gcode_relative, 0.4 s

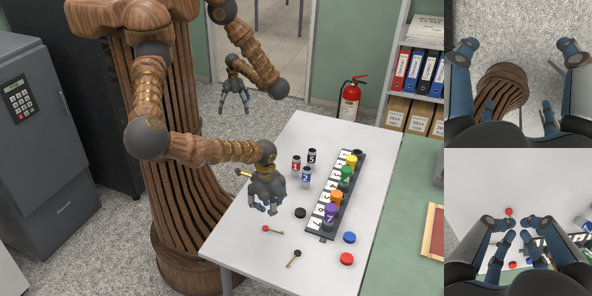R 511 -267 910, 1 13 -99, 73 68 10, 21, tips 0 -20 179, 21 0 179, 0 20 179, -20 0 179. L -49 550 751, 0 0 -100, 38 93 0, 195, tips 0 110 179, 110 0 179, 0 -110 179, -110 0 179. Base. Camera 880 -1167 1937, -41 68 -61, 88 47 -6

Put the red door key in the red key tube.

T1 G91 G1 X-3.2 Y-14.3 Z-38.1 A-5.8 B-0.1 C6.1 S20.7
T2 G91 G1 X0.3 Y0.1 Z-0.1
